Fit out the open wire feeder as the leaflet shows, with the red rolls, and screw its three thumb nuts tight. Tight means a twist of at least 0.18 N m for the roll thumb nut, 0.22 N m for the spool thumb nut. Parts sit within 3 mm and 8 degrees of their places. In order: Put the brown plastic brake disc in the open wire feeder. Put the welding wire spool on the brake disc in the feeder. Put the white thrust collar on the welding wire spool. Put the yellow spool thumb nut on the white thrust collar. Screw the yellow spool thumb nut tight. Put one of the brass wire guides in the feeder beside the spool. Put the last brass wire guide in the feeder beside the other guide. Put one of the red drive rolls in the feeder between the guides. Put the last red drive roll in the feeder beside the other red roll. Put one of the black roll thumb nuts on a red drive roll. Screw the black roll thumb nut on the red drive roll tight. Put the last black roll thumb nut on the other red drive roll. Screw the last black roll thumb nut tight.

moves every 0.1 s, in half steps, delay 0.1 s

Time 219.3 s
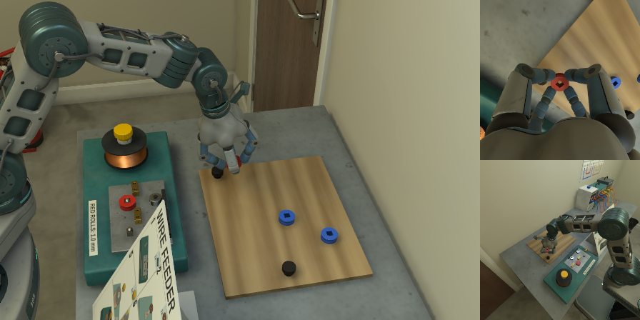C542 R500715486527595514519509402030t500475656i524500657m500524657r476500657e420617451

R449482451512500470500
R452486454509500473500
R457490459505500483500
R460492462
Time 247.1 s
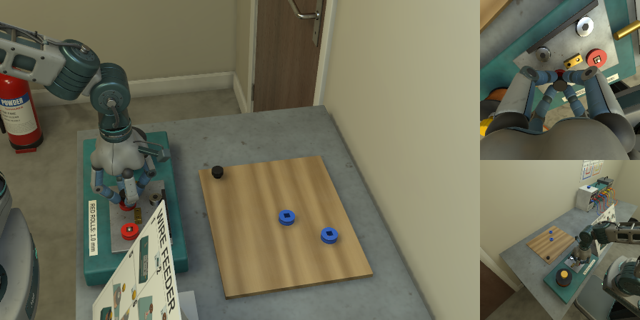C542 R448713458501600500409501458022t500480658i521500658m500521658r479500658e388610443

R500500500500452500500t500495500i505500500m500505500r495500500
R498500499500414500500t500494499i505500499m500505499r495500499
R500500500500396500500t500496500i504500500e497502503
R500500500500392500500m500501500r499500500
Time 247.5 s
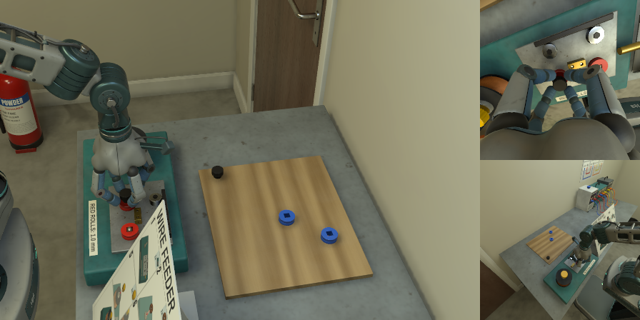C542 R448713458500600500434500424033t500474657i525500657m500526658r474500657e388610443

R498500499500390500500
R502500499500392500500
R502500499500392500500
R498500499498392499500
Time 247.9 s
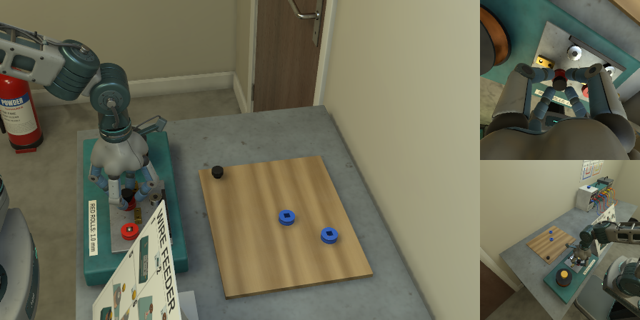C542 R448713458500600500507500400034t500473657i526500658m500527658r474500658e388610443

R498500499498392499500
R500500500500392500500
R500500500500392500500
R500500500500392500500
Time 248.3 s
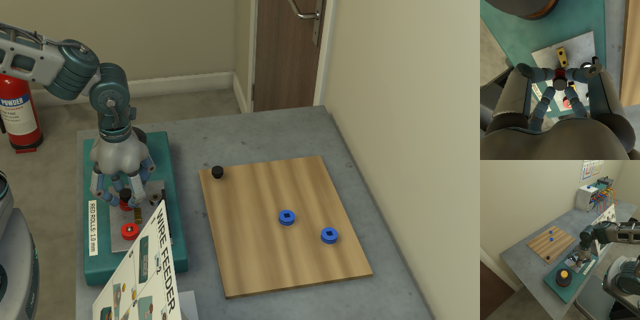C542 R448713458500600500576500435034t500473657i526500658m500527658r474500658e388610442

R500498500499392502500
R500500500499392502500e503502505
R502500501500392500500
R498500499500392500500
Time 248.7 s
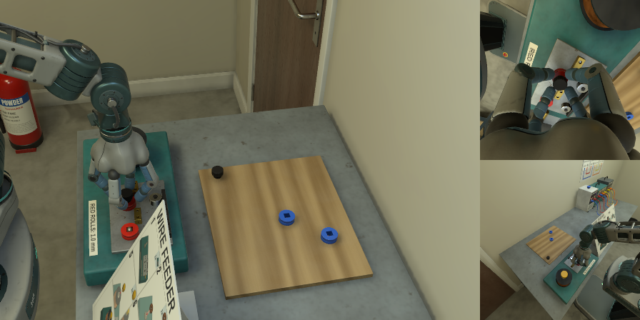C542 R448713458500600501600500508034t500473657i526500658m500527658r474500658e388610443

R501500498500392500500
R502500499500392500500
R500500500498392499500
R500500500498392499500
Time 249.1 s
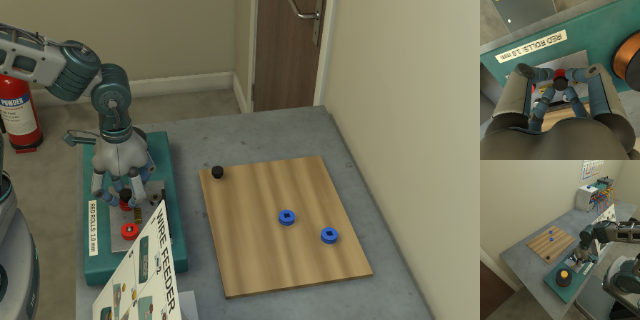C542 R448713458500600501565500576034t500473657i526500658m500527658r474500658e389610442

R500500500500392500500
R500500500500392500500
R500500500500392500500
R500500500500392500500e499500502
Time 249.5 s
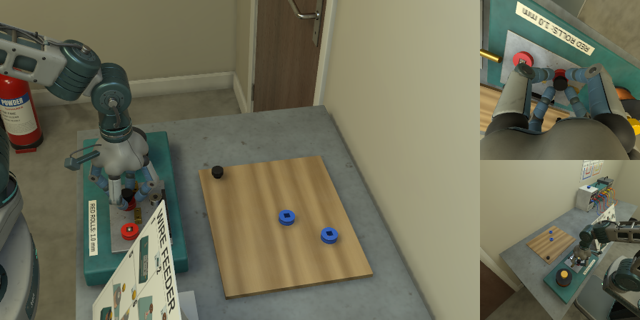C542 R448713458500600500482500598034t500473657i526500658m500527658r474500658e389610441

R500498500500392500500
R498498499500390500500
R500500500498390499500
R502500499500392500500t500505500i495500500m500494500r505500500
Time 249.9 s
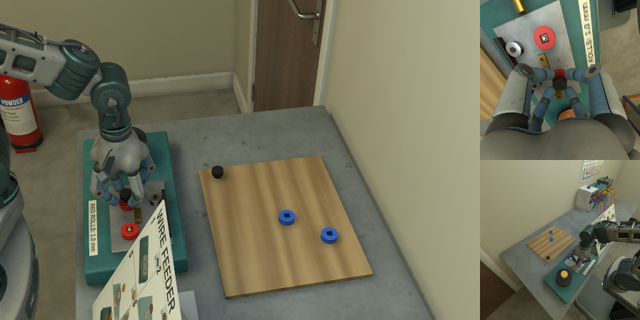C542 R448713458500600500423500564034t500473657i526500658m500527658r474500658e389610441

R500500500500392500500
R500500500500400500500t500505500i495500500m500494500r505500500
R500500500500436500500t500505500i495500500m500494500r506500500
R500500500500482500500t500505500i495500500m500499499r506500500
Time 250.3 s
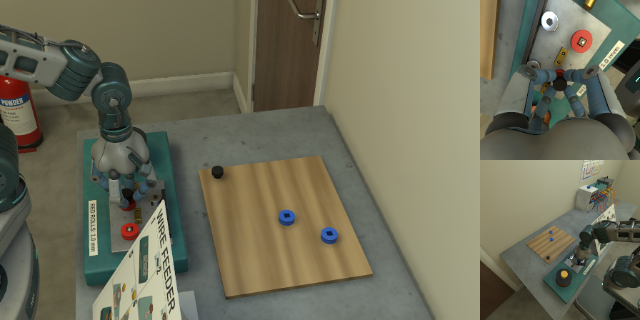C542 R448713458500600500400500497025t500478658i522500658m500522658r478500658e389610439

R501500498500540500500t500502499i497500499m500495498r503500499
R501502498500584500500t500505497i491500495m500488494r509500495
R498502499500606500500t500509495i485500492m500482491r516500491
R500500500500610500500t500511494i483500491m500481490r518500490
